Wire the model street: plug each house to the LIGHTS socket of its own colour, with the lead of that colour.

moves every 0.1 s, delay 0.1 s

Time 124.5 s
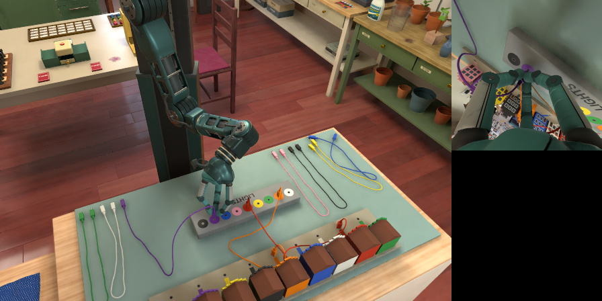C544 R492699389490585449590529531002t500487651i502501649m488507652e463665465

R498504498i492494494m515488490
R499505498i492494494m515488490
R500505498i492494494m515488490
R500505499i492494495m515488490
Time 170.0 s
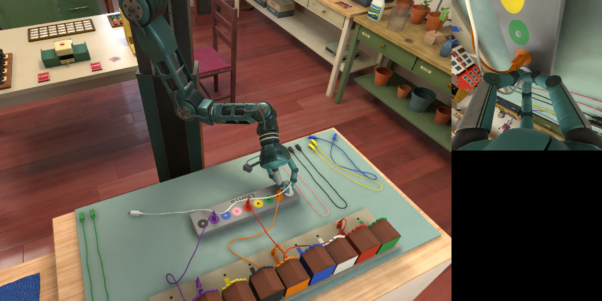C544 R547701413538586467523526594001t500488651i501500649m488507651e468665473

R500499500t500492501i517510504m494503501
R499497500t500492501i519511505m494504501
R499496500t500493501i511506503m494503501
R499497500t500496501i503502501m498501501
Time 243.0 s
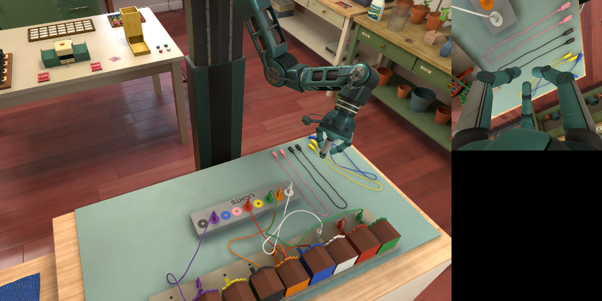C544 R574672427493599515553490584023t500480652i517510652m483510652e543633476

R465526533515496508500
R468531526516498509500
R472533521516501509500
R475533518516504510500
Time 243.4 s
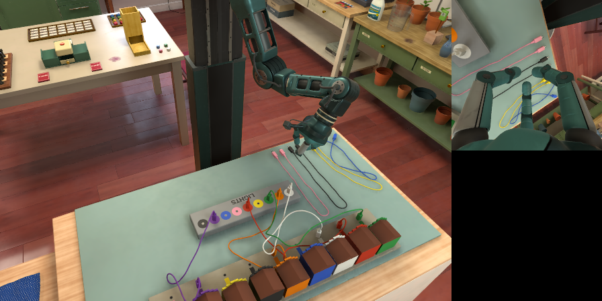C544 R559683441481591536551478583023t500480652i517510652m483510652e535638481

R478531516516506509500
R482527513514506508500
R485524512512506507500
R490521510509505506500
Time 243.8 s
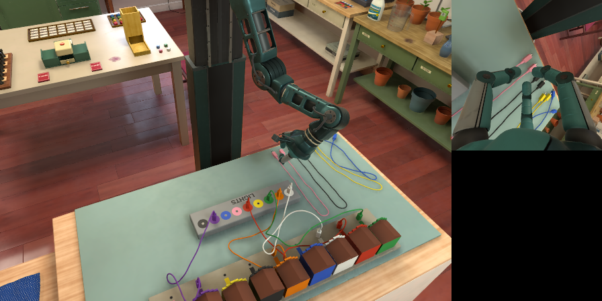C544 R550695448473578557561468573023t500480652i517510652m483510652e533638479

R494517509506504504500
R497512506
R498507504500501500500
R499503502
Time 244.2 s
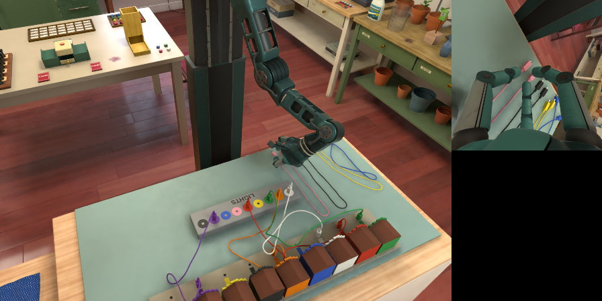C544 R547702451473572564566465567023t500480652i517510652m483510652e535636475

R500501501500500500500
hold
hold
R498501503503499501500
R496502508506498503500
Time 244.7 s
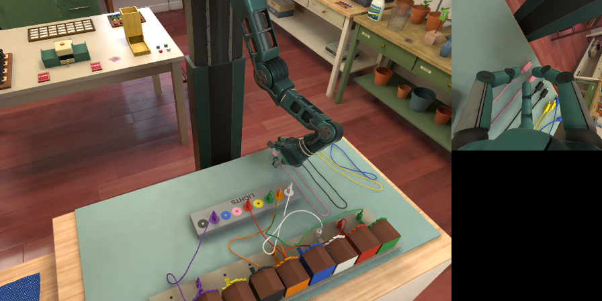C544 R547702452473572564566465567023t500480652i517510652m483510652e535636476

R494506512509497504500
R494509512510497504500
R496510508508497504500
R498509504505498502500
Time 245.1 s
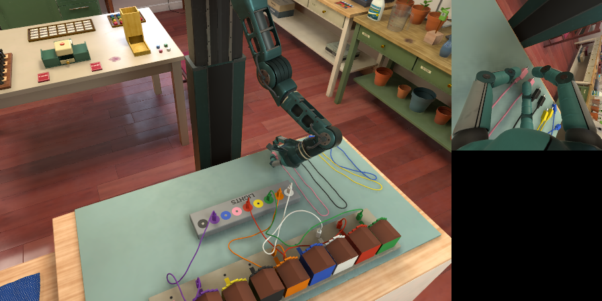C544 R545704456467562571565461565023t500480652i517510652m483510652e537633473

R500506502503499501500
R499505502m498501501
R499504502
R499503502m496502502
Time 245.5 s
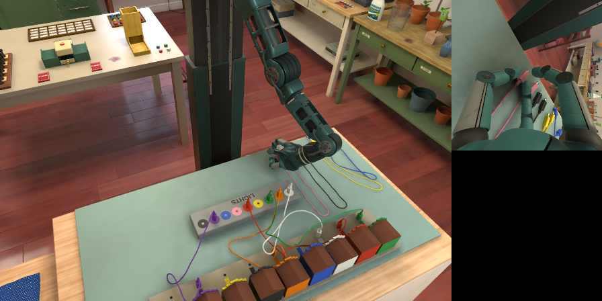C544 R544707457464558574565459564021t500480652i517510652m485509651e542628468

R499503502
Rt500500501m495503503
Rm494503503
Rm494504503
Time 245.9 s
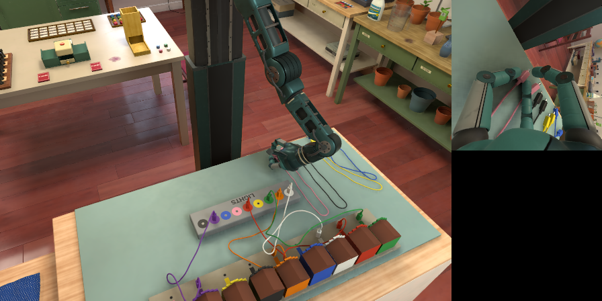C544 R544707457465558573565459564021t500480652i517510652m485508651e542628467

Rm494504502
Rt500498501
Rt500497501m494503502
hold
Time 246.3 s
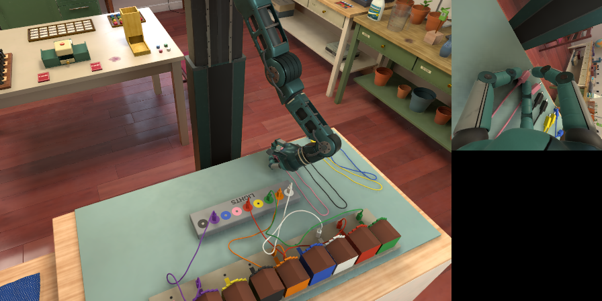C544 R544707457464558573565459564021t500481652i517510652m484509652e542628467

Rt500502501i497498500m501499501
Rt500504500i496498500m504498500
Ri496498500m504497500
Rt500505500i496497500m505497500
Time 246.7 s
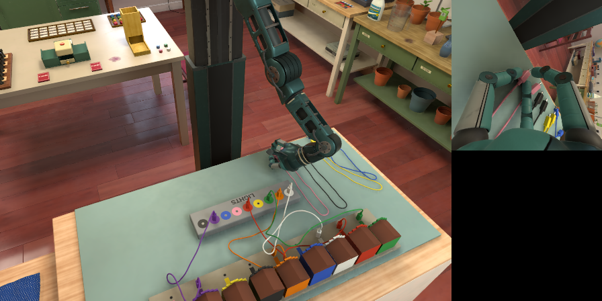C544 R544707457464558573565459564018t500483652i515509652m485509653e542628467

Rt500499500i496497500m501500500
Ri496497500
Ri495497500
Ri495497500
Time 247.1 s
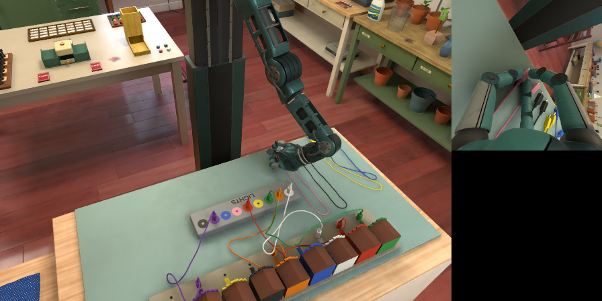C544 R544708457464558573565459564011t500485652i510506653m487507653e542628467

Ri495497500
Rt500501500i497499498m504498498
Rt500504499i495497496m508495496
Rt500507497i492495493m512493494
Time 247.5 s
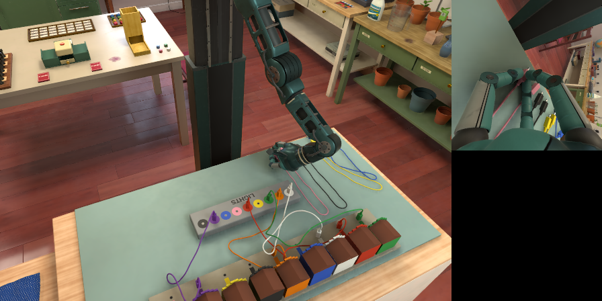C544 R544708458464558573565459564007t500484652i505503653m487507653e542628467

R500499500t500507497
R501496499t500505498i497498498m508495496
R501492498500499500500i499499500m507496497
R502486496499498500500m507496496
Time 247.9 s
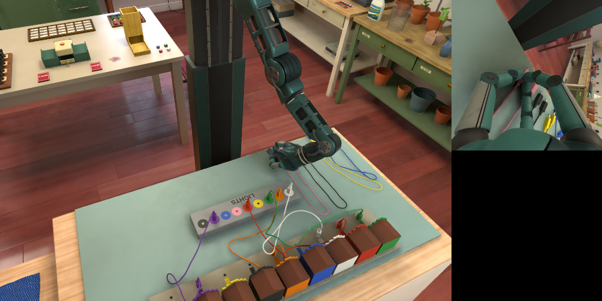C544 R544707458464558573565459564003t500485652i502501649m489506652e542628468

R504478492496499500500i500499500
R506470480492499499500t500505497i499499499m507495495
R508465468488499497500t500506497i498498498m508494495
R510466460486500497500t500507497i497498498m509494495
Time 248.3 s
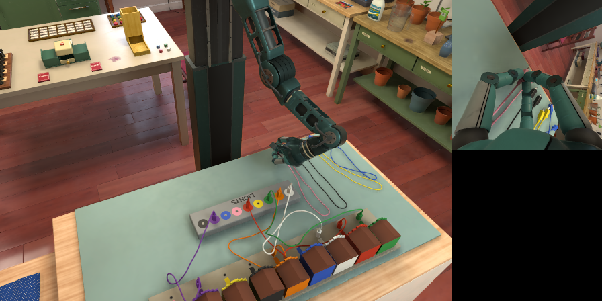C544 R546699453463563569563463568004t500485652i503501650m489507652e539633472

R510468457485502497500t500508496i495497497m509494495
R509469455484503496500m509494495
R507471456483504496500t500506498i498499499m507494496
R504473458482505496500t500502499i502501501m504496498
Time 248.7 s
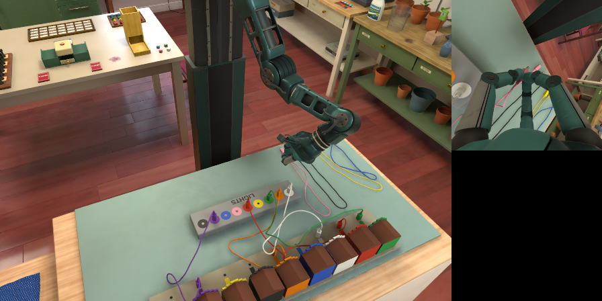C544 R550685435468578554563475573002t500486651i501500648m489506652e539630469

R500475460482505496500m504496498
R495478460482506496500m504496498
R489481461483506496500m504496498
R483485462483506496500m504496497
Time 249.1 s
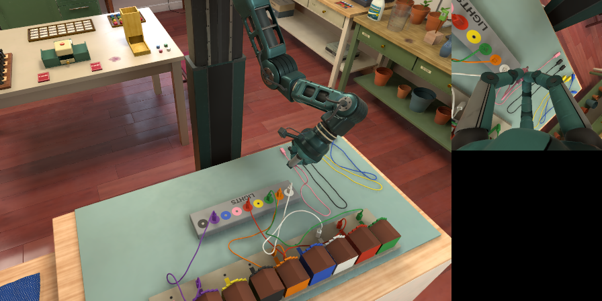C544 R551675417477591534568490573004t500485651i502501649m488507653e539628464

R477490464482506496500m505496497
R472494467482506496500m504496497
R468496469482506496500m504496498
R465498471482506496500m504496498
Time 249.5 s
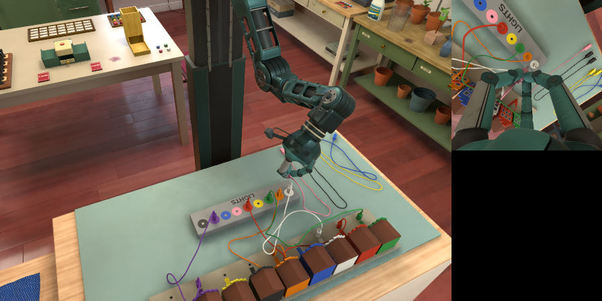C544 R542670401486598511574503567004t500485651i502501649m489507652e533629463

R462500475482506497500m504496498
R459501480482506497500m504496497
R456502490482507496500m504496497
R454506505482507496500m504496497
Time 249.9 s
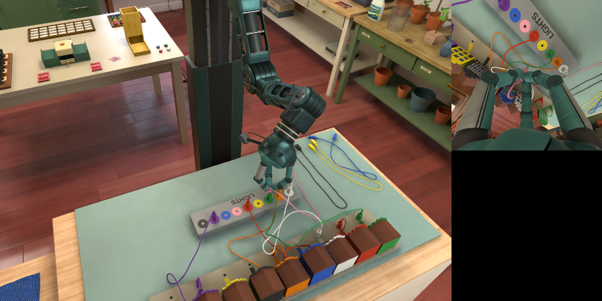C544 R527670389491599487580515558004t500485651i502501649m488507653e524634466

R458513517482506497500m504496498
R470527520482506497500m504496498
R483538517483507497500m504496498
R493542512484506498500m504496497
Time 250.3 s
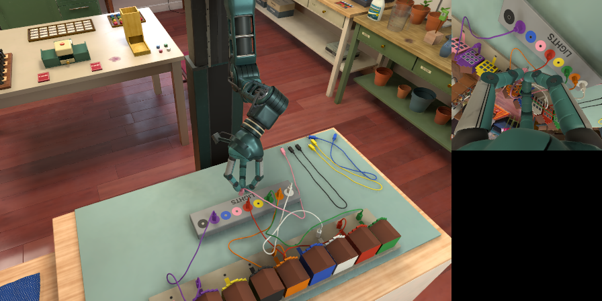C544 R510676393495592462586523545004t500485651i502501649m488507652e513644484

R499540506487505498500m504496497
R501532503491504499500m504496497
R500522501495503499500m504496498
R500513501
